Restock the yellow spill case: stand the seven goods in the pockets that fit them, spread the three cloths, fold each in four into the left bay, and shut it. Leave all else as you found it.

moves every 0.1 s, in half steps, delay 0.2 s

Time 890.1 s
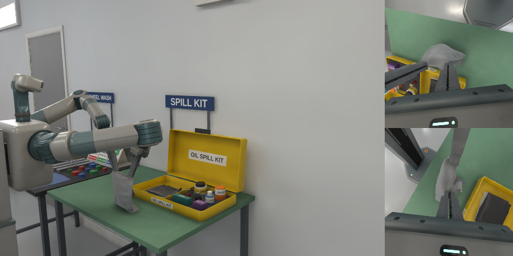C509 R418625651462592513534500594005e456554558 L397620659525597492409526532002e331532729

R493426520500454500500 L492426484500454500500
R493434520498454499500 L495434484500456500500
R493436520498456499500 L495438484500456500500
R493438520498456499500 L495438484500456500500
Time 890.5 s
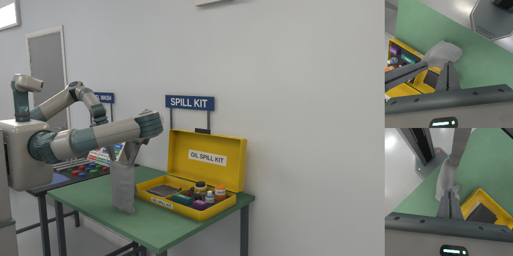C509 R418611654460591503508500600005e455546566 L396607656526597498404526507002e328519722

R493440520500456500500 L493440485500456500500e494446451
R491450523500458500500 L493450490500458500500
R489466529499462502500e489478572 L490464500500462500500
R482496541500470500500 L484496518500470500500
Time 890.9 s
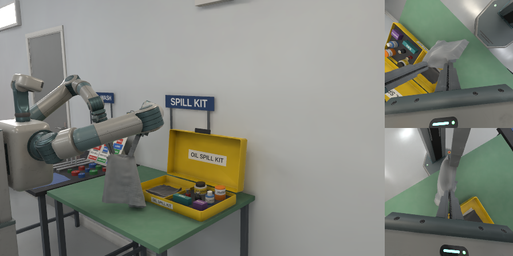C509 R417601657460592493483500599005e455542576 L395597653525597505405526483002e327510715

R474528555500480500500 L476526539500480500500
R469552566500486500500 L471550556500486500500
R468564571500490500500 L469562562500488500500
R467568572501490498500 L465568564500490500500e485528544
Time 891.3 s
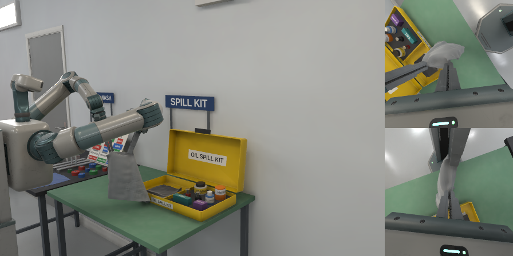C509 R415601664462591486467500594005e453540588 L393597657524597509409526468002e325505712

R466570570501492498500 L465570564500492500500e484530545
R463572570 L463572567
R464576573e482536586 L461574570500496500500
R463578574e479540586 L460578575
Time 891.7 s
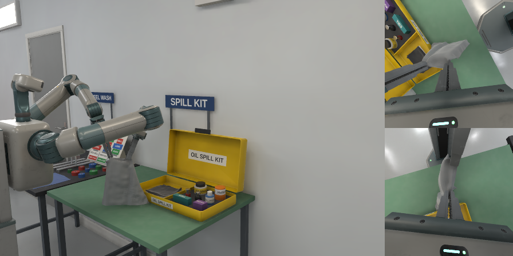C509 R410612676462591484462501592005e452544602 L389608667524597510411526463002e323509719

R463580577e476540584 L460578575
R461580576 L460578575
R460580575 L458578574
R463580574 L458580574
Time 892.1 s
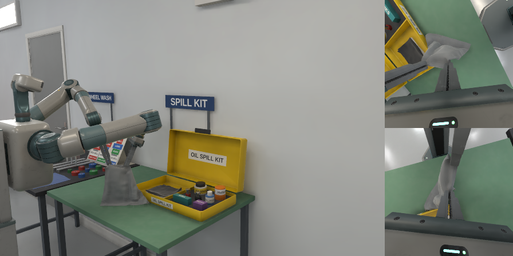C509 R404625688462591483461501592005e449550616 L383621680524597510411526462002e318516729

R463582574 L459580576e464558556
R463580574 L459578576
R463578574 L459576576
R461572576 L460572575
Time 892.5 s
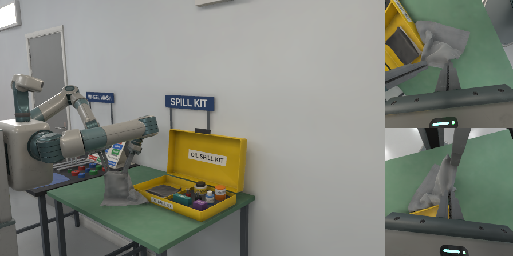C509 R398639701462591483461501592005e444558629 L377634692524597510411526462002e313525739

R461566576 L460568575
R461558576e439546577 L459562576
R461552576e433540577 L459558576
R461548576 L459556576e431566546
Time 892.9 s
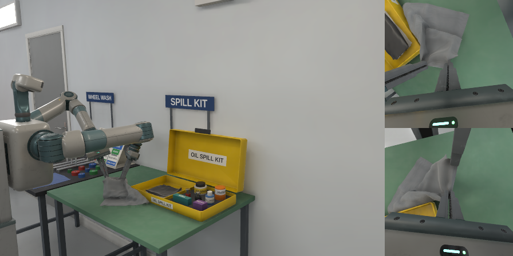C509 R392651713462591483461501592005e436568642 L371647705524597510411526462002e305534747

R461548576 L459556576e426576547
R461548576 L459556579e414590549
R463548577 L459556579e416584540
R465544571 L461552573502500501500e426568530
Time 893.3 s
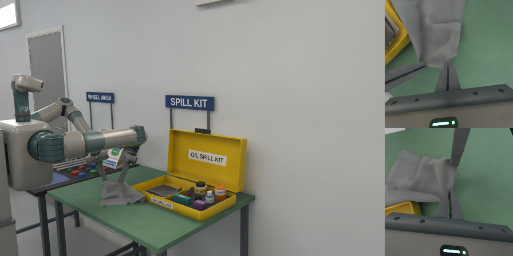C509 R386659726462591483461501592005e425574654 L365656718524597510411526462002e294544755

R469536562 L467544562e436558523
R478526543502500497500 L476532547e451548516
R485518527 L483520530e462542512
R493508512 L493510517
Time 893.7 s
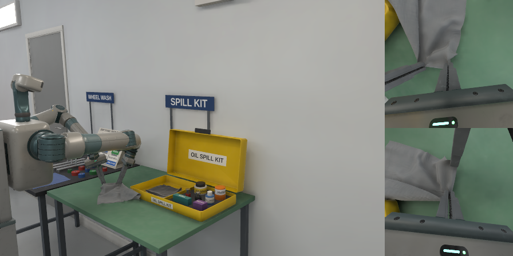C509 R380667738462591483461501592005e410582666 L359665730524597510411526462002e281556761

hold
hold
hold
R500498497
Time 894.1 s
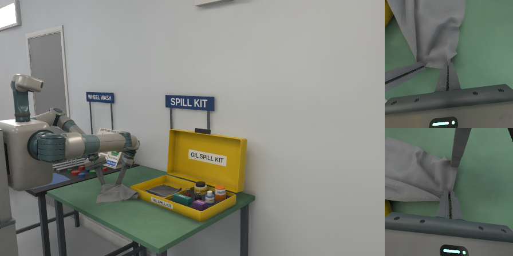C509 R379669741463591483461501592005e404585669 L357667733524597510411526462002e277561762

hold
hold
R501498496500500500515
hold
hold
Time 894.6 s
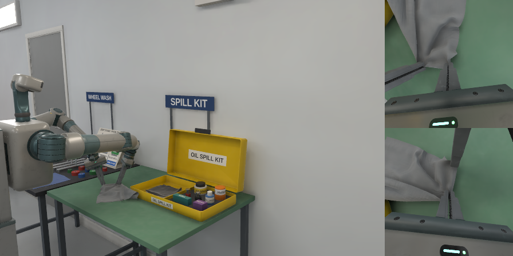C509 R379669741463592484461501592005e404585669 L357667733523597511411526462002e276561762

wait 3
L500498497
hold
R500496493
hold
R503498492
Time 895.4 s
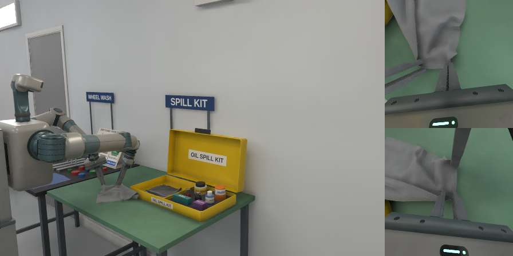C509 R379669741463592484461501592020e404585669 L357667733523597510411526462002e277561762

R502498494
hold
hold
R502490497
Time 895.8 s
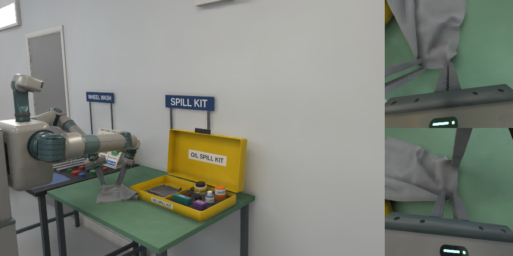C509 R379669741463592484461501592020e405585669 L357667733523597510411526462002e276561762

R508480496
R516464495
R520452493500502500500
R522446487501508498500
R520450480501516496504
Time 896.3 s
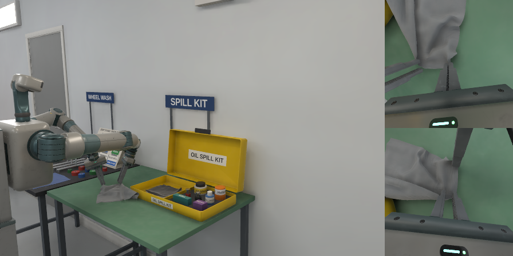C509 R381665741463592484461501592020e406583668 L357667733523597510411526462002e276561762

R518460466500526493500
R514470458499534492500
R510478450500540490500
R509480447498542489504
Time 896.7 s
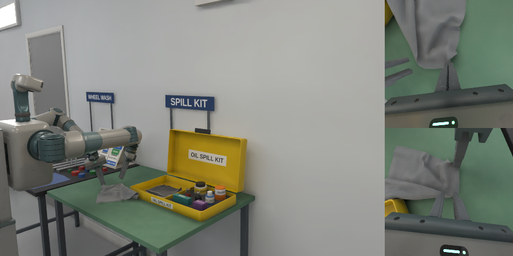C509 R384658738465593487470502596024e413576664 L357667733523597510411526462002e276561762

R509480447498542489500
R509480447498542489500
R509480447500544490500
R509482447500544490505
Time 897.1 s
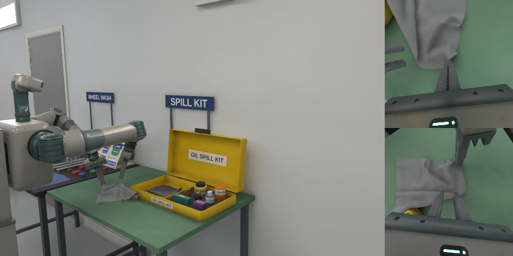C509 R386655730469595495494504600028e425568654 L357667733523597510411526462002e276561762

R509482444500544490500
R509482444498542489500e520442465
R510480446498542489500
R509480447498544489504
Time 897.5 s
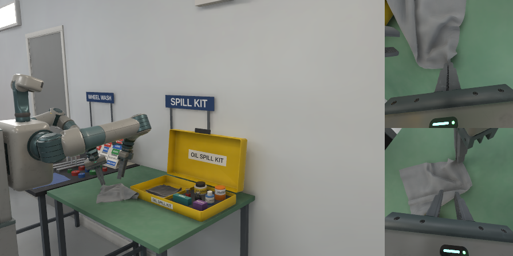C509 R387652721475597502519503598033e432559646 L357667733523597510411526462002e276561762

R509480447499544487500
R509482444498544489500
R504486444497542488500
R498490442496542489500
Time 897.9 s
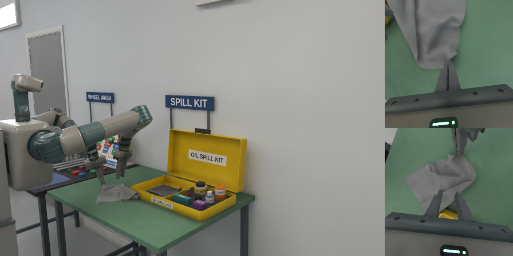C509 R389650713483598507543501590037e435548640 L357667733523597510411526462002e276561762

R488496442496544492500e482446494
R479502440495544494500e476450502
R469508437494544495500e481468506
R463514436492544494500e492494507
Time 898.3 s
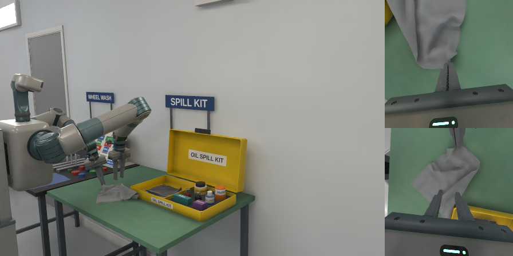C509 R388648704490599508564500577037e434538637 L357667733523597510411525462002e276561762

R459516435491544496500
R459516435492544497500
R459516435492544497500
R457516434494544495500e484500518
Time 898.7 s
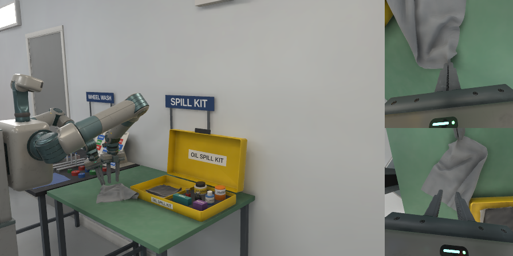C509 R382651694495600506581501559037e431533637 L357667733523597510411526462002e276561762

R459516435494544495500e493516517
R459516438492542497500e495520516
R466514445492538497500e491512518
R470510453494532498500e486508519
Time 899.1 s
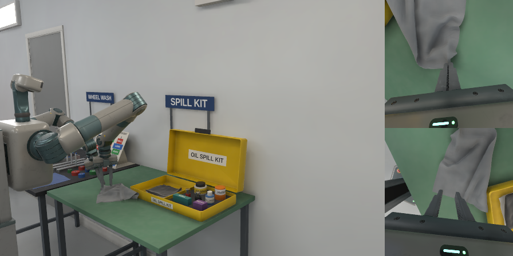C509 R375654684499600503593500537037e428532640 L357667733523597510411526462002e276561762

R477508463496524499500
R485504474497516498500
R492502484498508499500
hold
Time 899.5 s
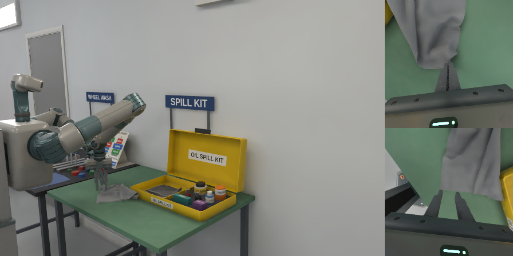C509 R371656677500600500598500519037e426534643 L357667733523597510411526462002e276561762

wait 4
R498500499
hold
hold
R498506499500498500500
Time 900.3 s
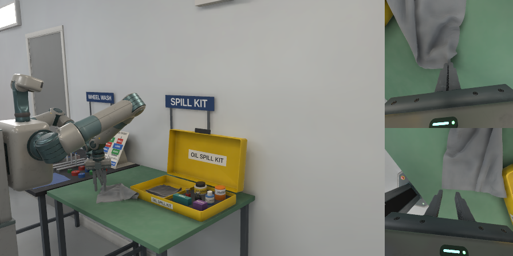C509 R370656676500600499599500517037e426534644 L357667733523597510411526462002e276561762

R498516499500496500500
R497534498500494500500
R494548498500492500500
R494558498500492500500e510566520
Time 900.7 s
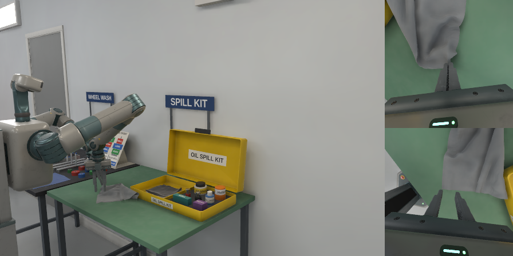C509 R370658676500600499598500518037e426535644 L357667733523597510411526462002e276561762

R495562496500492500500e519582514
R497558498
R500548497
R500536497
